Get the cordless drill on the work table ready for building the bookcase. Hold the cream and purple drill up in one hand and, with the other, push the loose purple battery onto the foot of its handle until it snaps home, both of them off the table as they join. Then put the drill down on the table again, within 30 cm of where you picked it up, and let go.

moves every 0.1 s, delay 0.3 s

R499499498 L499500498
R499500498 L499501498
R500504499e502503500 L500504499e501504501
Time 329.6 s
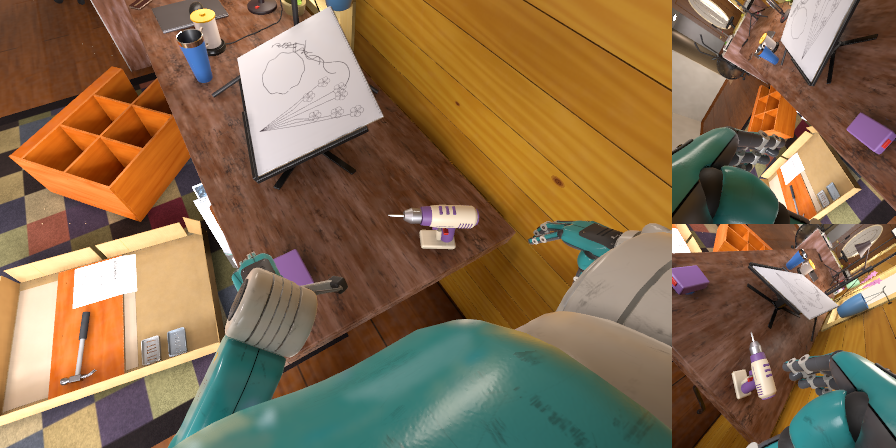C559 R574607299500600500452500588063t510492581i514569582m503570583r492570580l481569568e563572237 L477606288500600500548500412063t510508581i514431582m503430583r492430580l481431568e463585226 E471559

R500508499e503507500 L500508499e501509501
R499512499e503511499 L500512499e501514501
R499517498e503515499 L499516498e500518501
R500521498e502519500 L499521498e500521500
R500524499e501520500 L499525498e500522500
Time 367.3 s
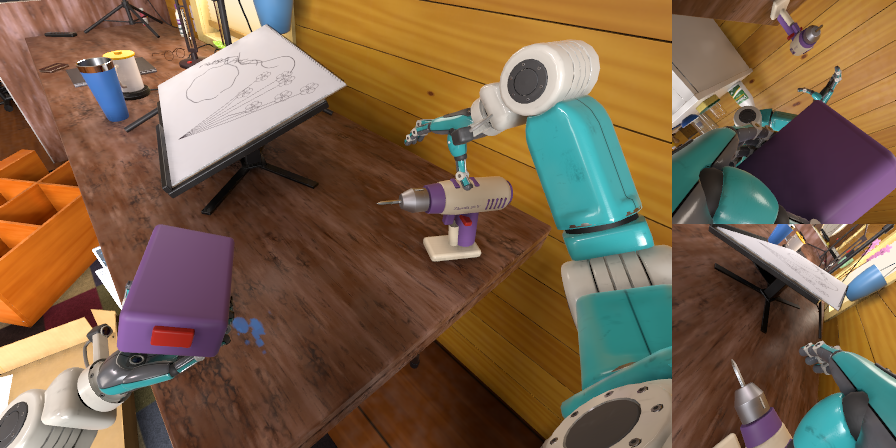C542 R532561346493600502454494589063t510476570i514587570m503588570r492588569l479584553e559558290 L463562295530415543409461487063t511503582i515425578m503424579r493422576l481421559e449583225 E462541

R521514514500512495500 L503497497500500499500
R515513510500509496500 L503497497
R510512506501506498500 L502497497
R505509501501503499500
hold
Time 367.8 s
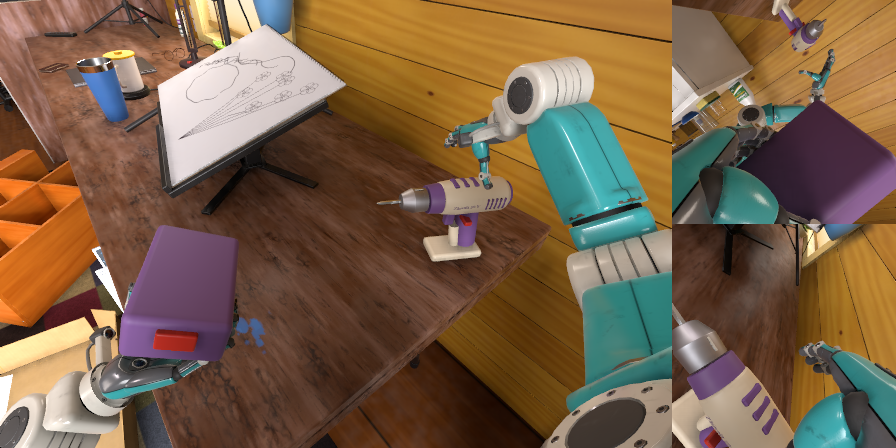C542 R547568357504600502480498598063t510476570i514587570m503588570r492588569l479583554e560555291 L464561294529414542408462488063t511503582i515425578m503424579r493422576l481421559e449584224 E462541

hold
Lt501458493i498528504m500519502r499503501
R500499498
hold
R500501498t500503503i500492506m500492506r500492506l502494507
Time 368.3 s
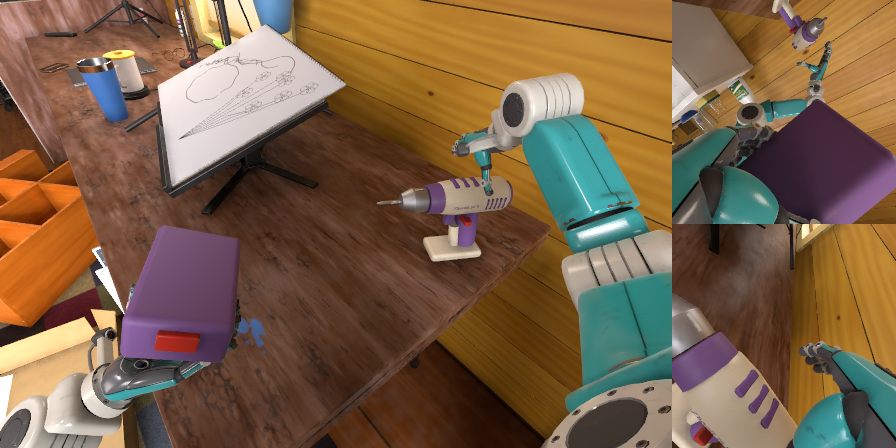C542 R550572359506600503486498599063t510476570i514587570m503588570r492588569l479583554e559556291 L465561293529414542408463488063t511503582i515425578m503424579r493422576l481421559e449584223 E462541

R500507498t500509508i500488509m500488509r500488508l502491510
R499513499t500510508i500491507m500491507r500492506l502494507
R499519500t500513507i500495502m500499500
R500521500t500498498i500497501m500498501r500498502l500498502
R500519500t500500499 Li500528504r501502501l499499499
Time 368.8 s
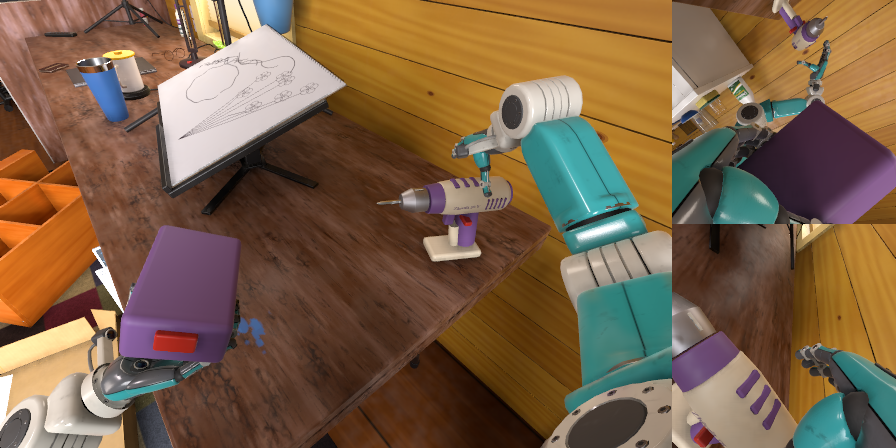C542 R550573359506600503486498599063t510479573i514581575m503582575r492581573l481579559e559557291 L465561293529414542408463488063t511503582i514425578m503425579r492423576l481421560e449584223 E462541

R500514499t500513503i500494502m500497501r500498501
R499509498t500501501i500501500m500501500
R500506498t500505502i500498501m500498501
R500503498t501519502i500488503m500492502 Lt499458493l500502502
R500502498t500495498i500501500m500499501
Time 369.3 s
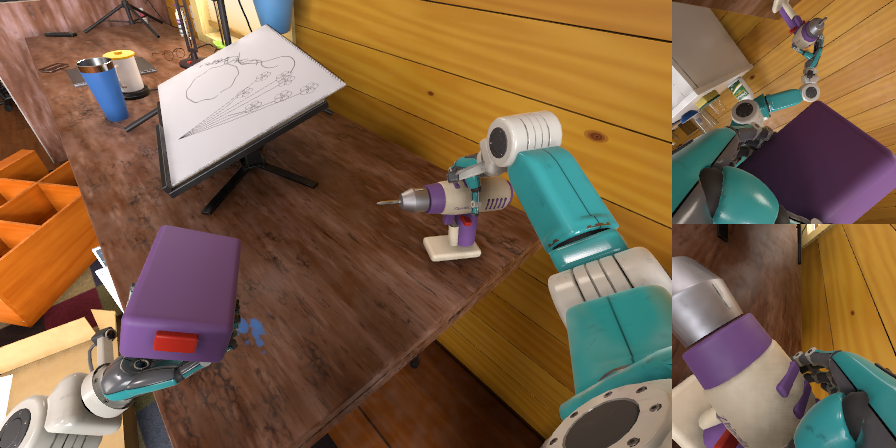C542 R549583360506600503485498599063t510488578i514574579m503576579r492576577l481574564e558561290 L465561293529414542408463488063t511503582i515425578m503425579r493423576l481421559e449584223 E462541

Rt500492497
Rt500485495
Rt500494498
Rt500498499 Ll500502501
Rt500501500
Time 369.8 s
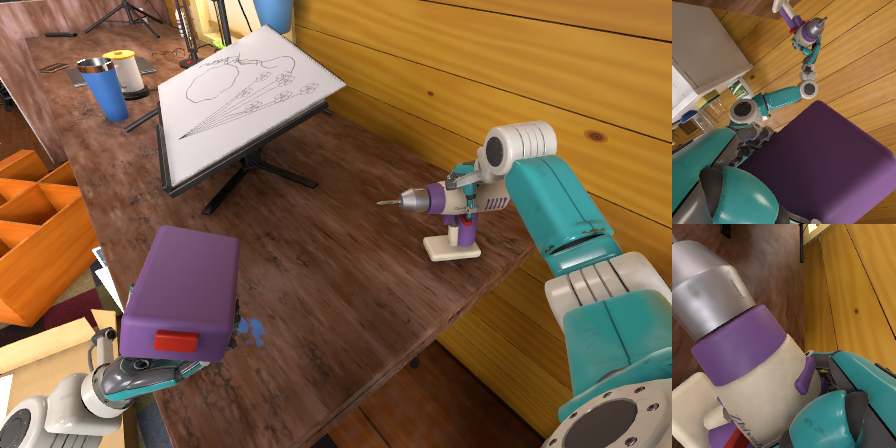C541 R549586360506600503486498599063t510492580i514572580m503574580r492576577l481574564e557561290 L465561293529414542408463488063t511503582i515425578m504425579r493423576l481422560e449584223 E462541

hold
R499499496
hold
hold
Lr499501500l501501501
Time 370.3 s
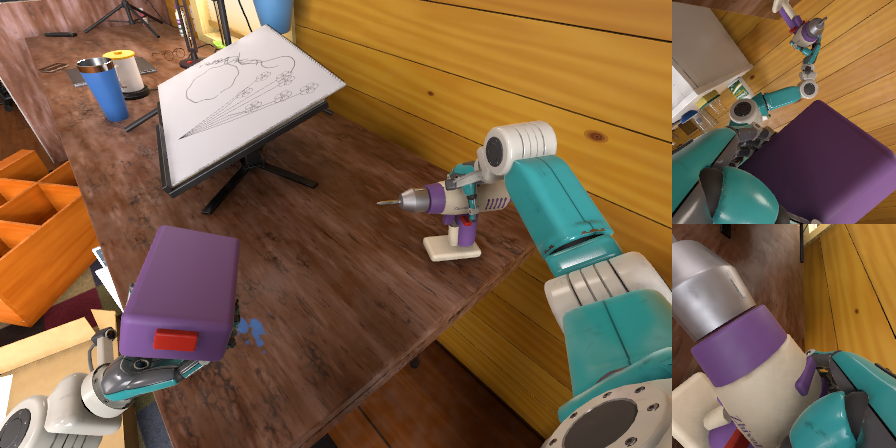C542 R549586360506600503486498599063t510487578i514575579m503576580r492576577l481574564e557561290 L465561293529414542408463488063t511504582i515425578m504425580r493423576l481422561e449584223 E462541

hold
Rt500501501i500498501m500497501r500498501l500498502
Rt500504503i500494503m500495503r500495503l500492505
Ri500494503m500495503
Rt500505503i500494503m500495502r500495502
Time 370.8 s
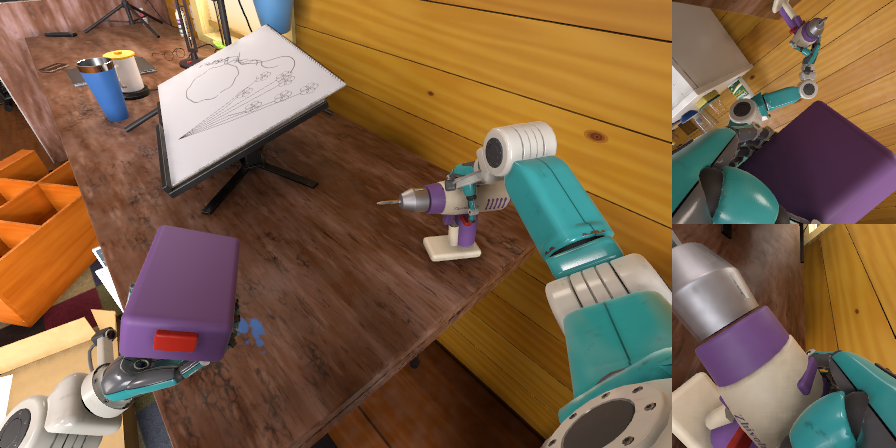C542 R549586360506600503486498599063t510487578i514575579m503576580r492576577l481574564e558562289 L465561293529414542408463488063t511504582i515425578m504425580r492423575l481422560e449584223 E462541

Rt500506502i500499500m500494501r500494501l500499501
R500499497t500506501m500495500
Rt500504501m500495500r500495500
Rt500504501i500501500m500495500r500495500l500502499
Rt500506500m500495500r500495500
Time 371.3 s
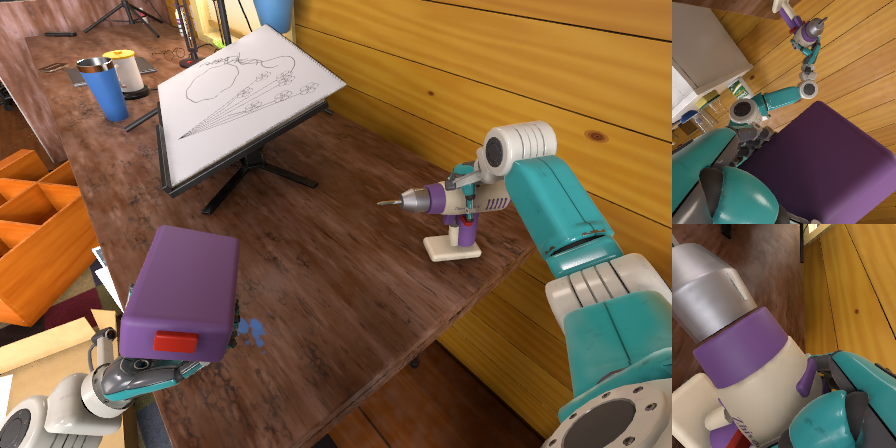C542 R549586360506600503486498599063t510492581i514571582m503569583r492569580l481567569e558562289 L465561293529414542408463488063t511504582i515425578m504425580r492423575l481422560e450584223 E462541

Rt500502500m500495500r500495500
Rt500499500m500495500r499500500
Rt500512501i500490503m500497500r500498500l500499500
Rt502536495i499479504m500492499r500496500l500498501
Rt505553482i499470503m500487498r501493500
Rt505550480i499473502m500483497r501490500l500501500 Lt499457493i499527503r501500500
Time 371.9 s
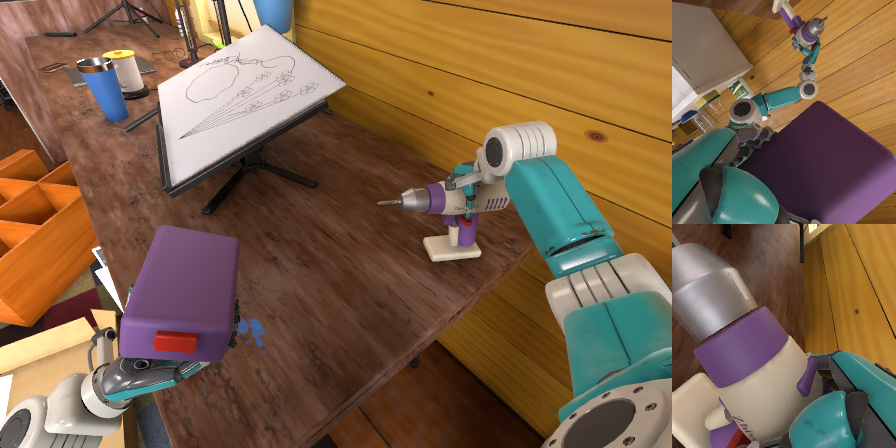C542 R549586360506600503485498599060t510497582i514573580m503561583r492562580l481569567e558562289 L465561293529414542408463488063t511504582i515425578m504425580r492423575l481422560e449584223 E462541

Ri500474501m500482497r500488500l500501500
hold
R500499498500501500500m500484497l500498501
Ri500477501
hold
R502492495501499500500 L501498498501501499500
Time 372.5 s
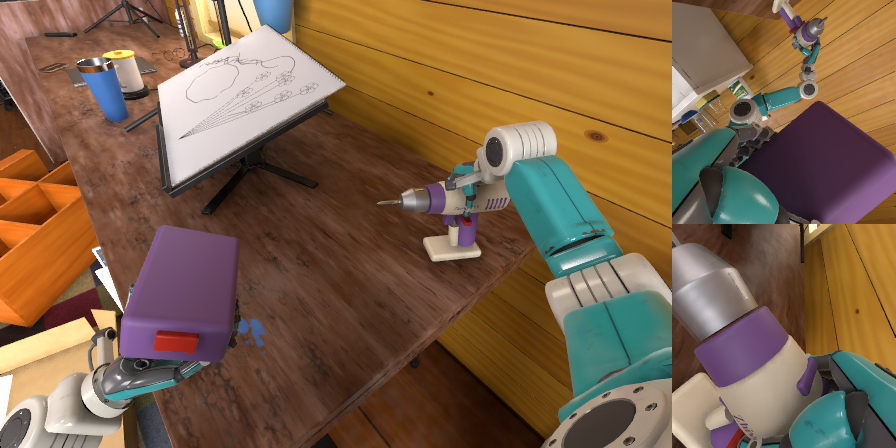C542 R549586360506600502486498599048t510504582i514564583m503560583r492561580l481568568e557562289 L465561293529414542408463488063t511504582i515425578m504425580r493422575l481422560e449584223 E462541

R504483492i499478501r501490500l500501499 L502499499
R503470487501496500500 L502499498501501499500
R499456480501491501500 L502499497501501498500r499501500
R492452474501487502500 L501500497501501497500
R486454471502484503500 L502501498
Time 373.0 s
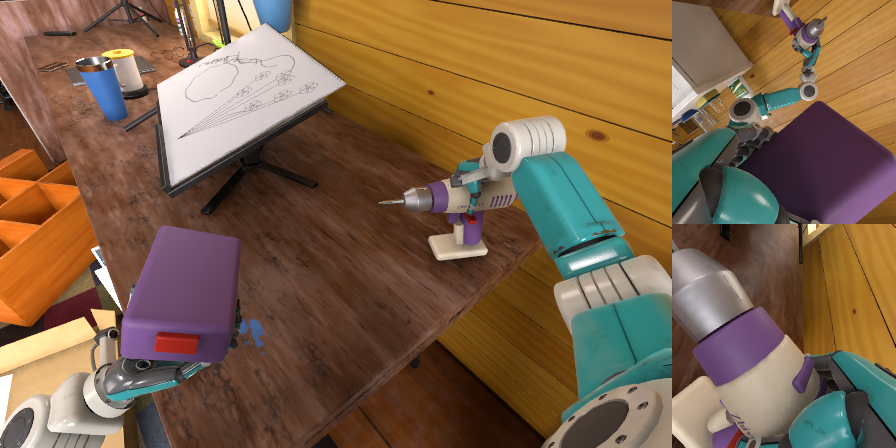C542 R550582358505600503485498599049t511503582i514565583m502559583r492561581l481567568e559561288 L465561293529414542408463488063t511504582i515425578m504425580r493422575l481422560e450584223 E462541

R481460471502482503500 L502501499500501498500
R479463471501481503500t502549480i500478501l500501499 L502500499501501498500
R478466472501481503500 L502500499501501498500
R477468472502481503500
R475470472502482503500 L502499498500501499500
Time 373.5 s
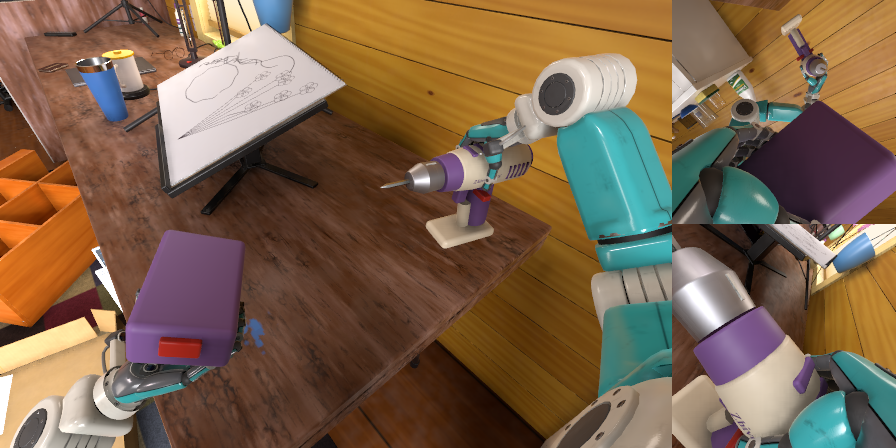C542 R544562346500600506459495591049t511503582i513565583m502559583r492561581l481568568e563558286 L466562293526412540406467490063t511504582i515425578m504425580r493423575l481422560e451584224 E462541

R474471471502482503500 L502499498501501498500
R474472472501482503500e504486503 L502500498
R473473472501481503500i499480501m501484497e505483503 L501500498500501499500
R472474472501481503500e505482503 L501499498500501499500
R472474473502482504500e503480504 L502499499
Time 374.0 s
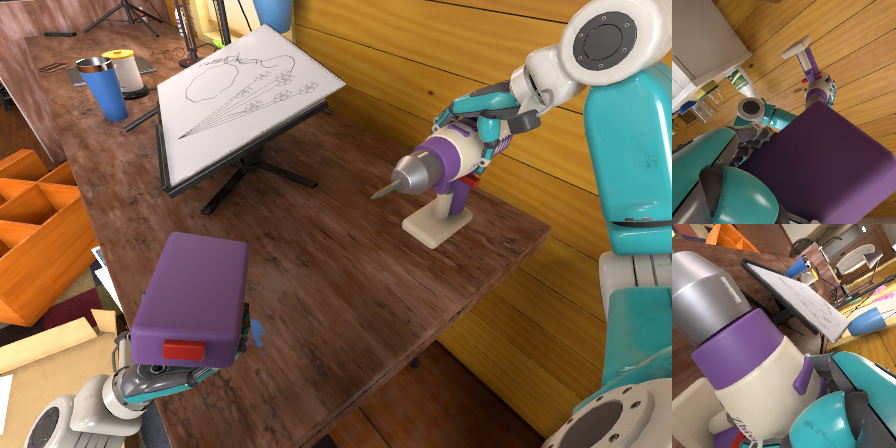C542 R531548332494599508432490573049t509503582i514564583m502560583r492561581l481569567e563555288 L467563293524411539405470491063t511504582i515425578m504425580r493423575l481422560e452584225 E462541

R471475473501482504500e505477502 L502500499501501498500
R470476472501482504500e509466498
R470477472502482503500e512456492 L502499498
R469477472501482503500e510452488 L502499498501500499500
R468478472501482504500e505447486 L502500498501501498500
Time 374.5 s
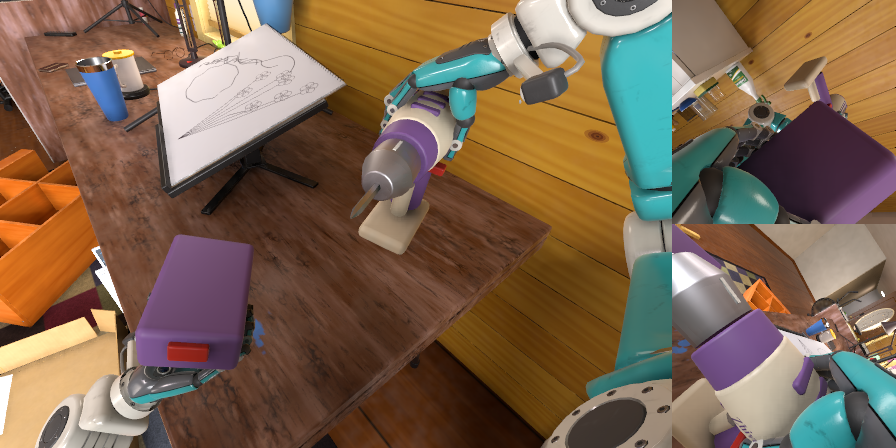C542 R516537319486599506413485546049t509503582i514564583m502560583r492561581l481569567e565545290 L467564293523410538404472492063t511504582i515425578m504425580r493423575l481422560e453584226 E462541

R465479472501482504500t506549480i499481501r500491500e497447487 L502500499500501498500
R465480473502483504500e489453491 L502499499500501498500
R463482473501483504500e481462498 L502500499501501498500
R465485477501486504500e479470501 L502500499501501498500
R469489481501489503500e479477502 L502500499501501498500
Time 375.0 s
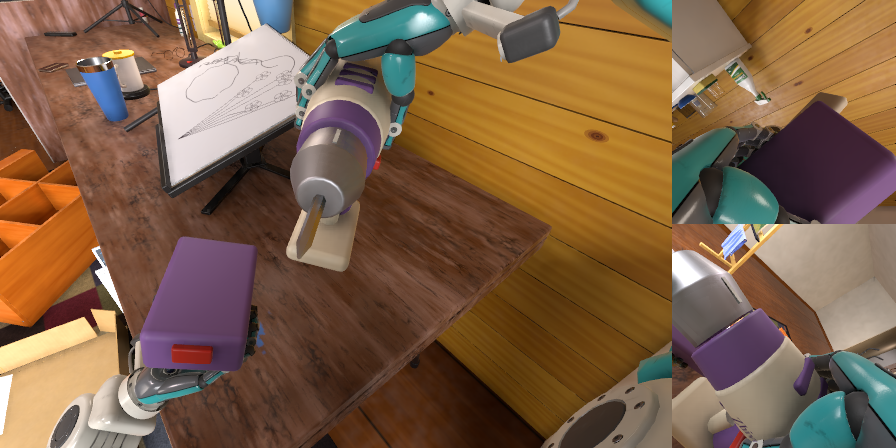C542 R498527305480598503403480515048t509503582i514564583m503560583r492561581l481569567e568521284 L468565293521410537404474493063t511504582i515425578m504425580r493423575l481422560e454584226 E462541

R476492485501493502500e482484503 L502500498
R482495490500497502500e486489503 L502499498500501499500
R490496494500499502500e491493502 L502498498500501499500
R496496497e495497501
Re497499501
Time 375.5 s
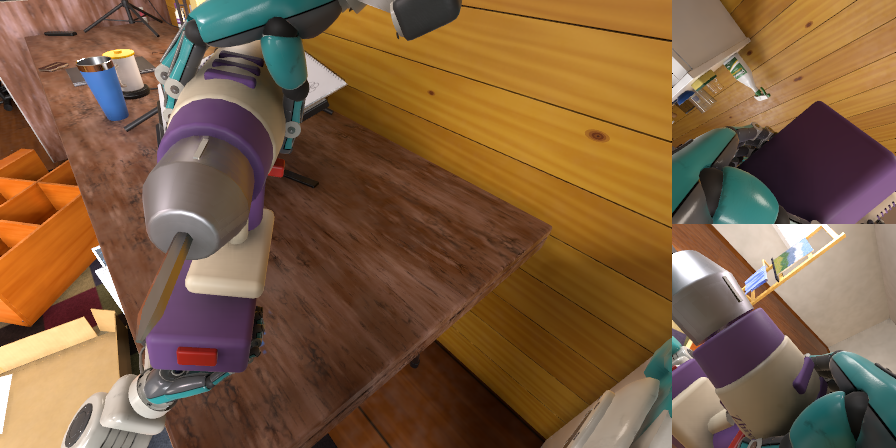C542 R483524295477597500403477495048t510503582i514564583m502560583r491561581l481569567e559506284 L469566294519409536403477494063t511504582i515425578m504425580r493423575l481422560e456584228 E462541

Lt500458493i499526503l500502502
hold
L500496499501500500500e496495505
L501494501502501500500r500503502e494494507
L501492502502501499500e495493509
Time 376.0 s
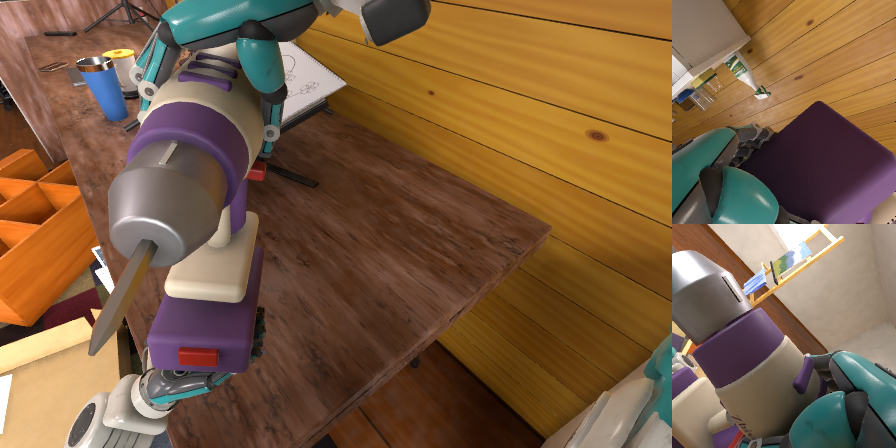C542 R481524295476597500403476494048t510503582i514564583m502560583r491561581l481569567e557504284 L470566294519408535403478495063t511504582i515425578m504425580r492423575l481422560e456584228 E462541

L501491503502501499500e497493509
L502491502i499525503r500504502e498494508
R501496497 L502491500501500500500
L501492498501500500500
L501493498
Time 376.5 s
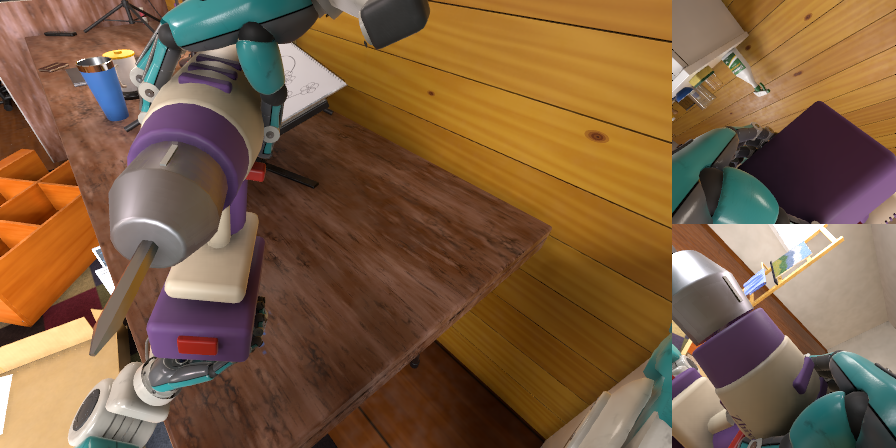C542 R481524295476597500403476494048t510503582i514564583m502560583r491561581l481569567e557504284 L470563295519407533402479496063t511504582i515426578m503426580r493424576l481422561e454582230 E462541

L501494498
L501494498
L501493498
L501492498
L502491499
